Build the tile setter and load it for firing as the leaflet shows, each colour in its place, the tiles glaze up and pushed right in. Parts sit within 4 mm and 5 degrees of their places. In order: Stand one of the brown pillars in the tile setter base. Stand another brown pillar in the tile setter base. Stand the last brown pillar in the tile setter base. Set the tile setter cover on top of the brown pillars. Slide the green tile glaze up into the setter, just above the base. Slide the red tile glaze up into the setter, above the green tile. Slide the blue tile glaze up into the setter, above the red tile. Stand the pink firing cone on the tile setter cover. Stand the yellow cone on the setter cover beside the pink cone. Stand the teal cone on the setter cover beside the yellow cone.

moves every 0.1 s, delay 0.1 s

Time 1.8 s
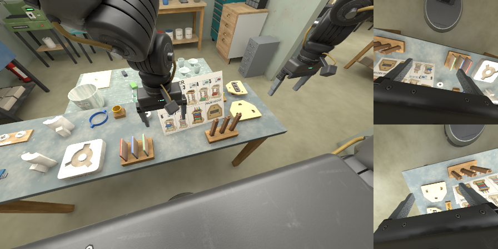C554 R597586354500600500403500475110e622495300 L481585316500600500403500474110e432482288

hold
B499500504
B498500515
B495500530
R497499500 L498500499 B493500543
L497500499 B491500554
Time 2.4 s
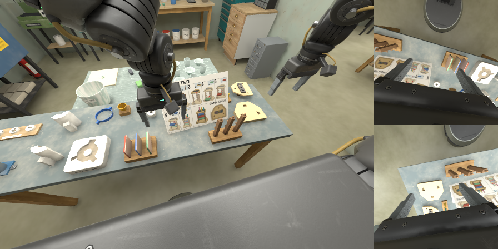C554 R597586354500600500403500475110e623495298 L481585316500600500403500474110e432482289

R497499500 B489499563
B488499569
B488499571
L500499499 B488499571
B488499569
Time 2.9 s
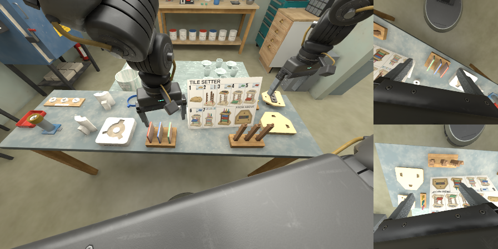C554 R597586354500600500403500475110e624495297 L480585316500600500403500474110e433482290

B489499561
B491500552
B493500541
R502500500 B496500528
L502501501 B498500514
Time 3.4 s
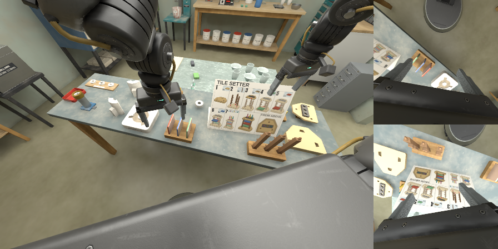C554 R597586354500600500403500475110e622495300 L480585316500600500403500474110e432482288

R502500500 L502501501
R502501499
hold
hold
R499499500
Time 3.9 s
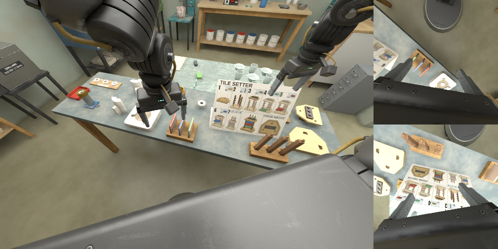C554 R597586354500600500403500475110e622495300 L481585316500600500403500474110e431483288

hold
hold
hold
R511508487500489500460 L483500495500494500500
R521515473500478500460 L465500490500487500500
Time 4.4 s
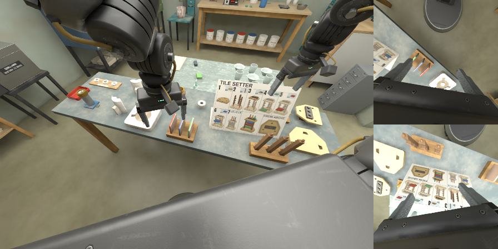C554 R598586353500600500404500473110e622495300 L480585315500600500403500474110e431483287

R528520463500471500460 L453499486500483500500
R531521461500469500460 L449499484500481500500
R532524459500467499461 L446500484500480500500e454496481
R533525460500467499500 L446500485500480500500
R532524461500467499500e521517461 L447500485500481501500
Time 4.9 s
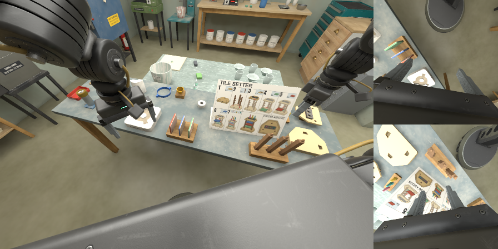C554 R615599332500600500436500423040e641507280 L452585308501600500419501441110e405481279

R531525461499468499500e515509462 L447500485500481501500
R527529465499472499500e510507471 L446500484499481500500e452509474
R521532473500478500500 L446500484499480500500e449515474
R512531485500488500500 L446500485500480500500e448520471
R504526495500496499500 L447500486500480501500e450524470
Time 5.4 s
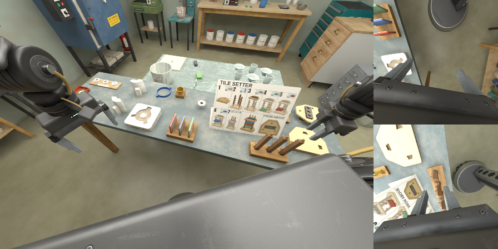C554 R627613318499600500474500403040e646512268 L427585300501600500442500418110e384484268

R500516500 L447500486500481501500e453529469
R500507500 L447500486499481501500e459527466
L446500485500481501500e466522462
L447499485500481501500e473518462
L454499487500483501500e479516467
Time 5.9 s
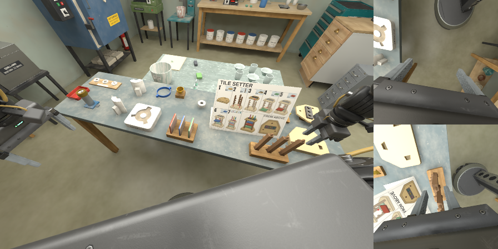C554 R628619317500600500476500403040e647516269 L399585292501600500474500403110e360498249

L462500490500486501500e484514473
L478500495500492501500
L491499499
hold
hold
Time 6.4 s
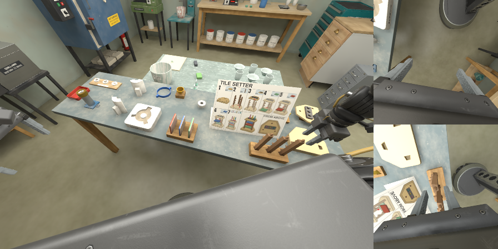C554 R628619317500600500476500403040e647516269 L385585289500600500491500400110e353504237

hold
L500500500
R499502500
R499511501
R499521502
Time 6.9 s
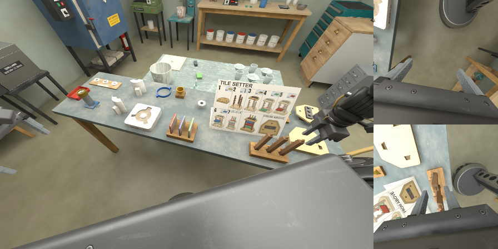C554 R627620317500600500476500403040e647516269 L386585289500600500490500400110e353504238

R500526501499499500500
R500526500
R500520500500500500500
R500514500501500500469
R499508499
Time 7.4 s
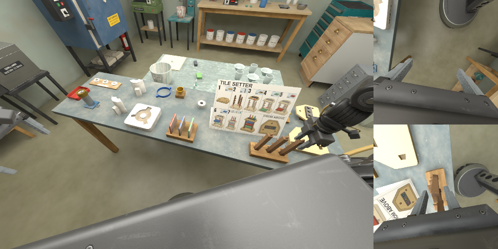C554 R627632317500600499476499403040e649525274 L385585289500600500490500400110e353504237

R499502499500500500500
R500500500
hold
hold
R500498500
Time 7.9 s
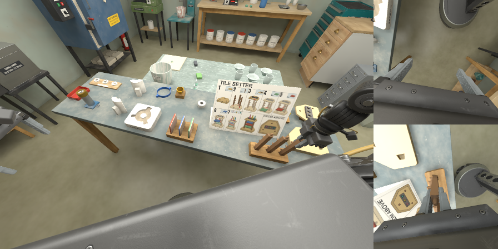C554 R627633317500600499476499403016e649526275 L385585289500600500490500400110e353504238

R500488500
R500477500500501500500
R503467501500504500500
R506464504500510500500
R516472510500525500500
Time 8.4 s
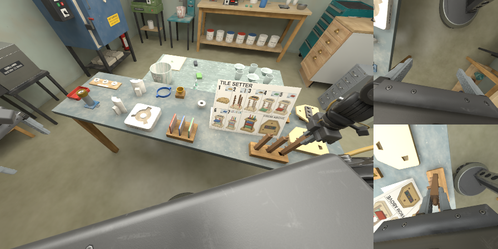C554 R628623318500600499472499404016e648520272 L385585289500600500490500400110e353504238

R527485516500540500500
R533493519500547500500
R534495521500549500500
R533494520500548500500
R532493519500548499500
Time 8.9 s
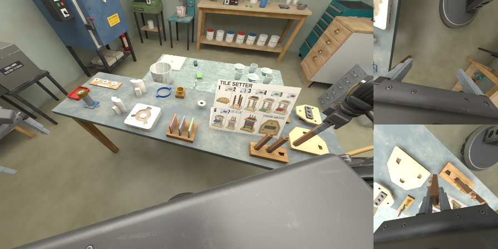C554 R642616327499600499414499449016e647519271 L385585289500600500490500400110e353504237

R531492519500548499500
R530496518500546499500e499508515
R524508514500535499500e499509514
R516520509501523499500e501514511
R507522505501512500500e503517506
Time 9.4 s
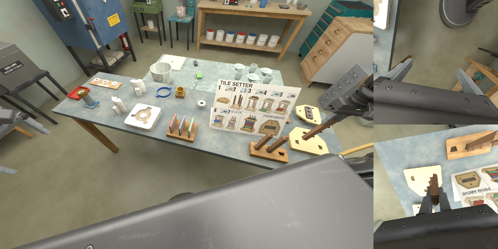C554 R657616335500600499403500523016e648524278 L385585289500600500490500400110e353504237

R502518501
R500511500
R499505500
hold
hold
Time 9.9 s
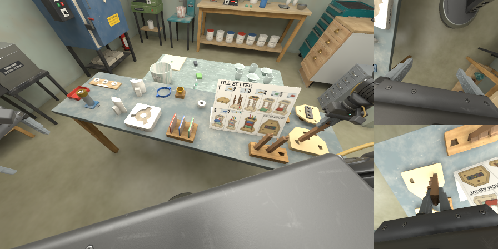C554 R658623336500600500404500529016e649530280 L385585289500600500490500400110e353504238

R500499499
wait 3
R500504499
R500509499500500499500
R500513499
R500514500
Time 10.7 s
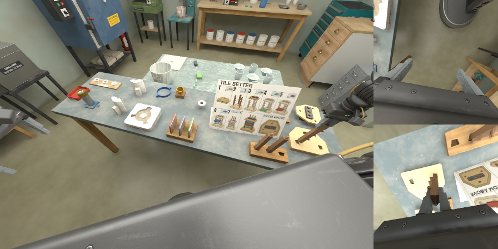C554 R659625336500600500404500529016e649531280 L386585289500600500490500400110e353504238

R500514500
R500513500
R500508499
hold
hold
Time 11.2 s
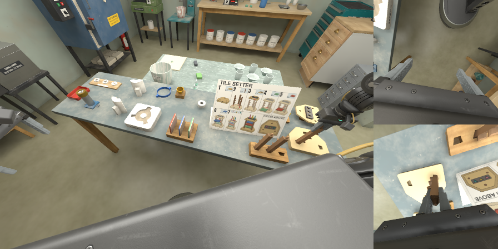C554 R658632336500600500404500529016e650535281 L385585289500600500490500400110e353504237

hold
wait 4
R500499499500500500514
hold
hold
hold
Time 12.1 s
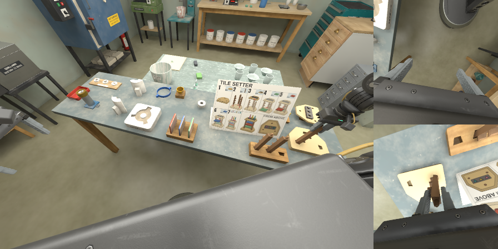C554 R659632336500600500404500529030e650535281 L385585289500600500490500400110e353504238

R500493500
R500479500
R499467500
R499461500
R491463497500492500510
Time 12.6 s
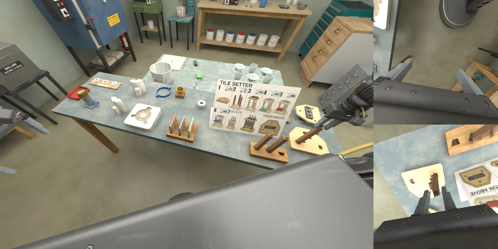C554 R658622336500600500404500529030e649530280 L385585289500600500490500400110e353504237

R478470493500478500500
R464480489500465500500
R454488486500455500500
R449494484499450500500
R448496483499449500500
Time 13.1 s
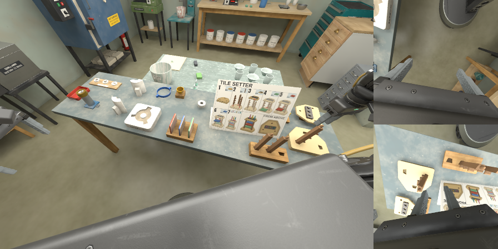C554 R640610330501600501406501466040e647516273 L386585289500600500490500400110e353504238

R448497484499449501500e495488500
R448497485499448501500
R452502485499452500500
R460512488500460500500
R472520492500473501500
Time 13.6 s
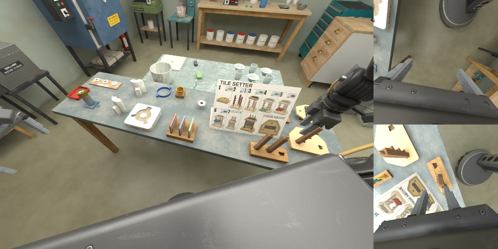C554 R615611322501600500466501406040e645514277 L386585289500600500490500400110e354504238

R488524496499488501500
R498521499
R500512500
hold
R499500500
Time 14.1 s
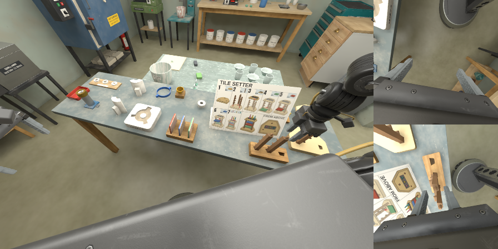C554 R611619321500600499476499403040e646521280 L385585289500600500490500400110e353504237

hold
hold
hold
hold
hold
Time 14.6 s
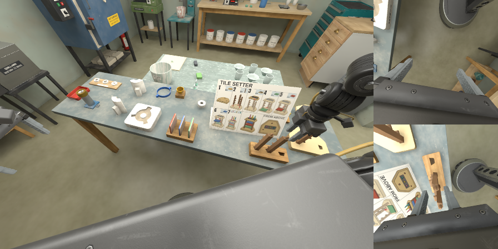C554 R611619321500600499476499403040e646521281 L385585289500600500490500400110e353504237

R500510500501500500500
R500521500
R501527500
R501526501
R500521500
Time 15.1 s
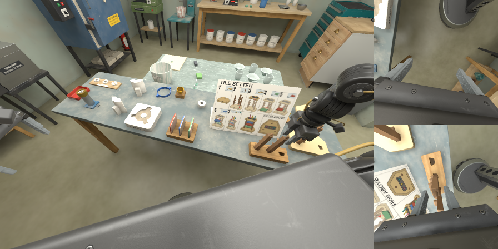C554 R611629321500600500476500403040e648530283 L385585289500600500490500400110e353504237

R499514500500500500469
R499507500
hold
hold
hold
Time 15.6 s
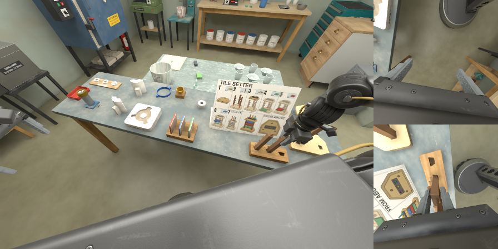C554 R611633321500600500476500403016e649533284 L386585289500600500490500400110e353504238

hold
R500498500
R500488500
R501475499500499500500
R506465498500496500500
R513463496500492500500
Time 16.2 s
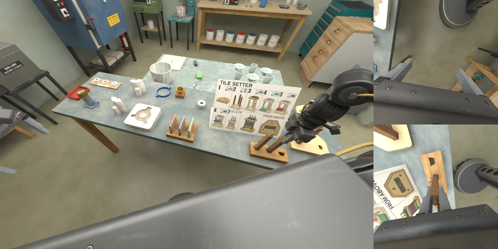C554 R612626321500600500477500403016e647524281 L385585289500600500490500400110e353504237

R530474492500483500500
R546487489500475500500
R554495488500471500500
R556496489500469500500
R555495492500469499500
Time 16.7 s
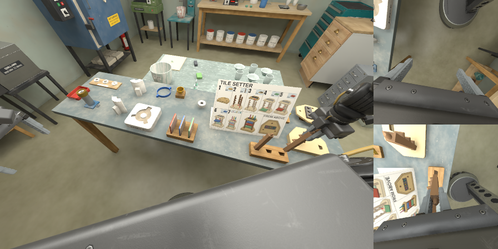C554 R629616317499600500510500401016e646512269 L386585289500600500490500400110e353504238

R555494496500468499500
R554494502500468499500
R555495508500467499500
R554496514500468499500
R553496517500469499500
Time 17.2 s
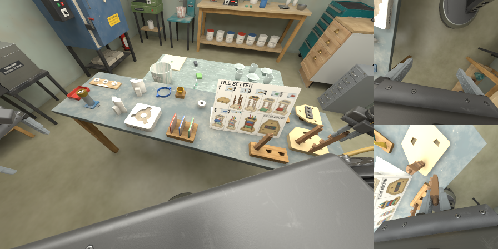C554 R661614317500600500567500426016e644509270 L386585289500600500490500400110e353504238

R551496520501469500500
R548497521501470500500
R539508517500476499500
R526521511500484499500
R513526506500491499500
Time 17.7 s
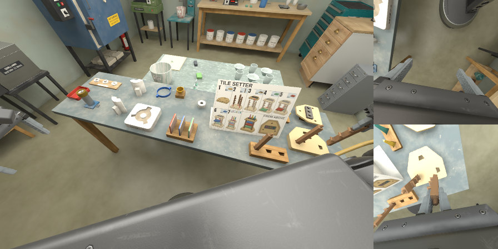C554 R685615326500600499594500466016e644518285 L386585289500600500490500400110e353504237

R504521502
R500512500
R498504499
hold
R499500500
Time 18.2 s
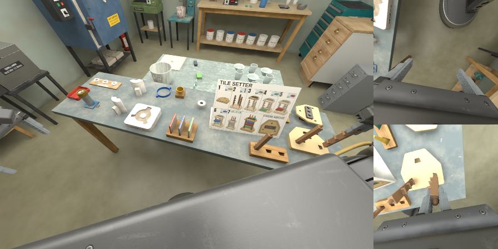C554 R687623327500600500596500471016e645522287 L385585289500600500490500400110e353504238

hold
hold
hold
R500504500500500501500
R500510500
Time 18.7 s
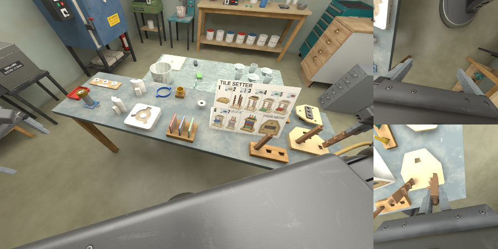C554 R687623327500600500596500471016e645523287 L385585289500600500490500400110e353504237

R500514500
R500515501
R500515500
R500512499
R499507500501501500500
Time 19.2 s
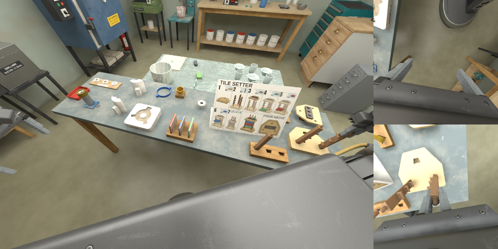C554 R687631327499600500596501471016e646529288 L385585289500600500490500400110e353504237

hold
hold
hold
R500502500500500501514
hold
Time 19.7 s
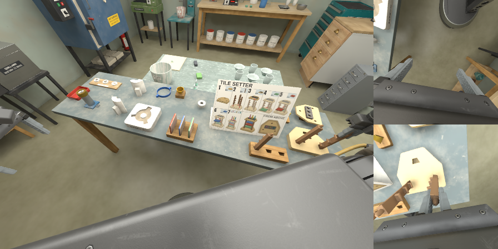C554 R687632328500600500596500470016e646529288 L386585289500600500490500400110e353504238

R500501500
hold
R500497500
R500486500
R500473500
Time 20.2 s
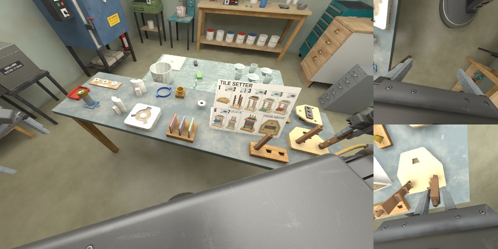C554 R687632328499600500596501470030e646529288 L385585289500600500490500400110e353504238

R500465500
R497463500500498500510
R487467500500493500500
R474472499500487500500
R460483498500480500500
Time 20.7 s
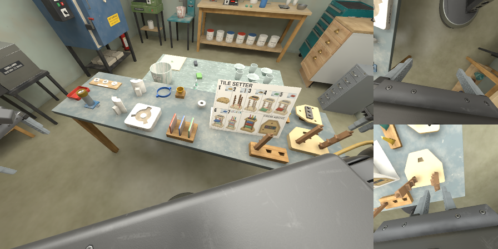C554 R684614328499600500597501477036e642513284 L385585289500600500490500400110e353504238

R451492498500475500500
R447497498499473500500
R446498499500473500500
R447498499500473501500
R447498499500473501500
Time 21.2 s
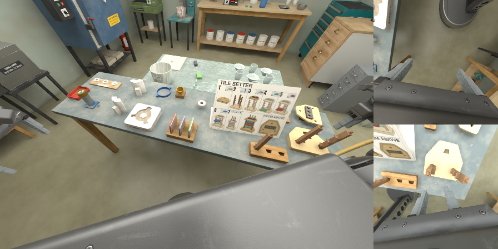C554 R660611327500600500598500518040e637502280 L386585289500600500490500400110e353504238

R447498498500473500500
R446498498500473500500
R446497499500473501500
R446497499499473501500
R447498499499473501500e485489515
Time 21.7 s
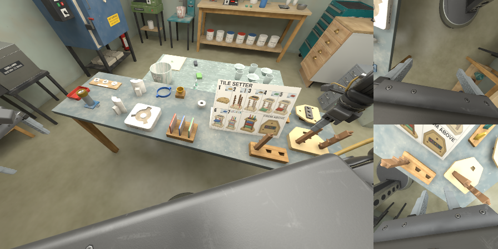C554 R629609326500600500575500566040e630493283 L386585289500600500490500400110e353504238

R447498499500474500500e483490517
R446498498500474500500e485493518
R448500498500474501500e493502517
R457508499500478501500e498511522
R468518499500484501500e497515527
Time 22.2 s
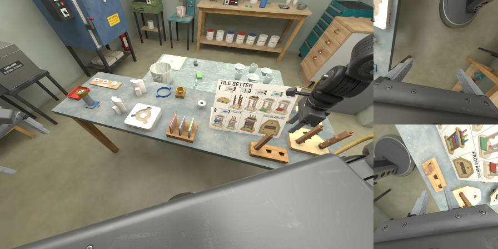C554 R604608325501600500539500592040e624490291 L386585289500600500490500400110e353504238

R483524499500491501500
R495523500
R499514500
R500506500
hold
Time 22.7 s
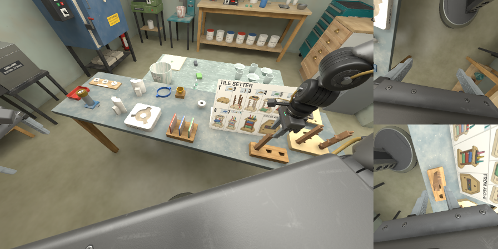C554 R595618325500600499524501597040e624498301 L385585289500600500490500400110e353504237

hold
R500500500
hold
hold
hold
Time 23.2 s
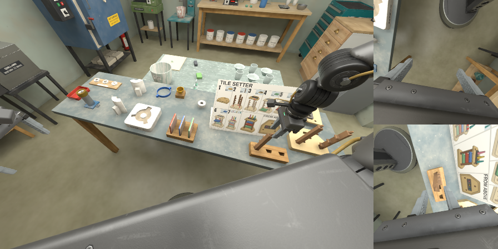C554 R595619325500600500525500597040e624499302 L386585289500600500490500400110e353504237

R501510500
R501521500
R501526500
R501525500
R501521500
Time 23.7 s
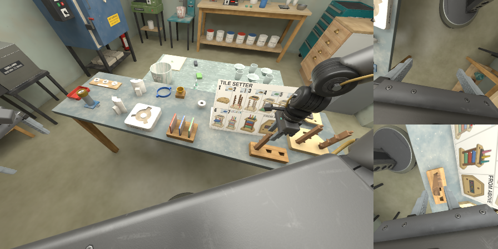C554 R596626325500600500525500597040e625505306 L386585289500600500490500400110e353504238

R500515500500500499469
R500507499
hold
R500500500
R500500500
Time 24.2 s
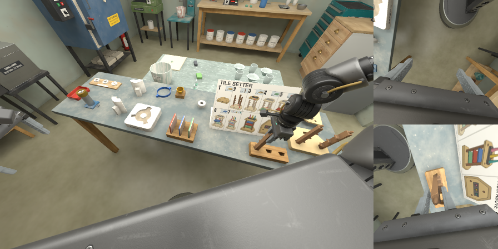C554 R596632325501600499525501597016e626510310 L386585289500600500490500400110e353504237

hold
R500498500
R500488500
R500476500
R503465502501504500500e496469478
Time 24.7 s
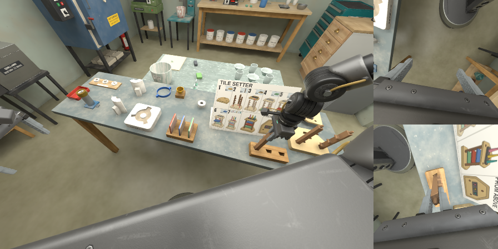C554 R596629325500600499524501597016e625509309 L385585289500600500490500400110e353504237

R509460505500511500500
R522465514500527500500
R535474523500542500500
R542480528500549500500
R543481529500550500500
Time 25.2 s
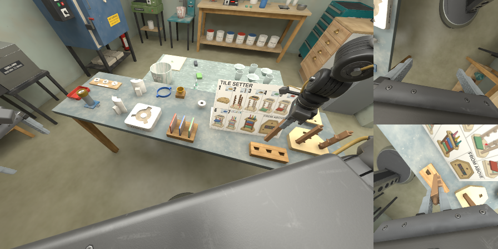C554 R609611334500600499572501570016e627496295 L386585289500600500490500400110e353504238

R542481528500550499500
R542481526500551499500
R542484523500550499500
R543488520501550499500
R545495516501551499500
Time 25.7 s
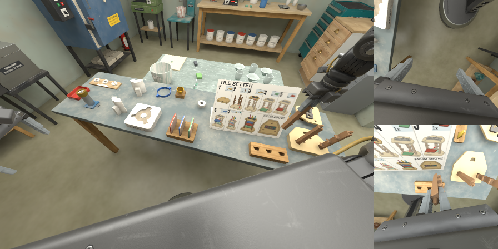C554 R629603346499600499600500494016e629498293 L386585289500600500490500400110e353504238

R547500512500550500500
R548506508500550500500
R548509504500550499500
R549512502500550499500
R549512501500550499500
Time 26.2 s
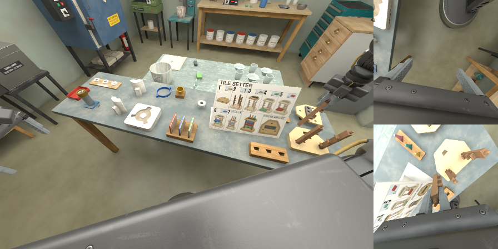C554 R654605351499600500555500416016e635508295 L385585289500600500490500400110e353504237

R550513501500551499500
R548515501500549499500
R537523501500538500500
R524529501500524500500
R512528501500511499500
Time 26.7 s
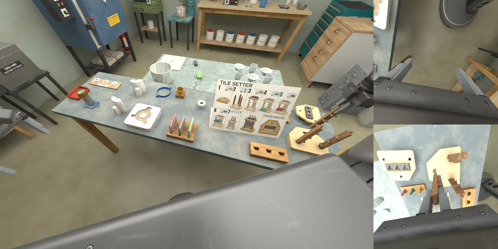C554 R678617351499600500474500403016e638527303 L385585289500600500490500400110e353504237

R503521500
R499511500
R499504499
R499500500
R499500500
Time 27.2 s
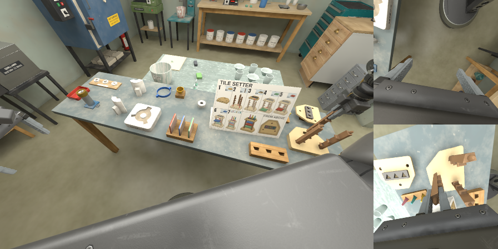C554 R679623351500600500472500404016e639531304 L385585289500600500490500400110e353504238

hold
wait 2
R500504500500501501500
R500509500
R500513500501501501500
R500514500
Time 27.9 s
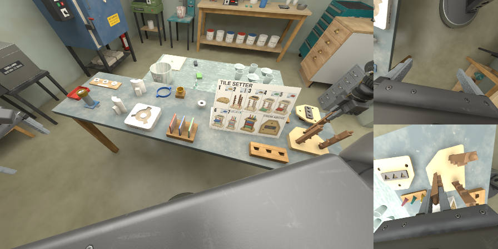C554 R679625351499600500471500404016e639533305 L386585289500600500490500400110e353504238

R500514499
R500512499
R500508500
hold
hold
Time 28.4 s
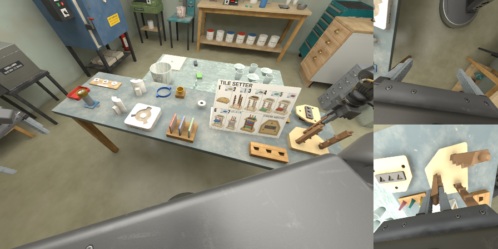C554 R679631351499600501470500404016e639537305 L386585289500600500490500400110e353504238

hold
R500501500500500500514
hold
hold
hold
